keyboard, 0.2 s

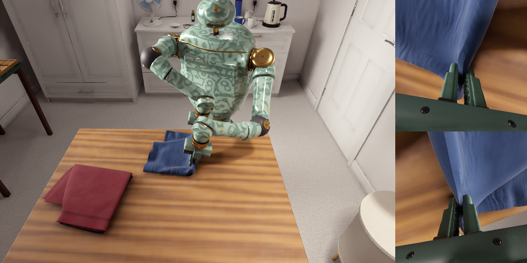R -5 812 944, -20 98 3, -98 -20 6, 8. L -18 813 756, -21 98 2, 98 21 -4, 10. Base. Camera 866, 0 64 77, 100 0 0

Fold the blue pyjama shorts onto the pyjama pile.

R> a3 r14 x3 L> a4 r14 s1 x5
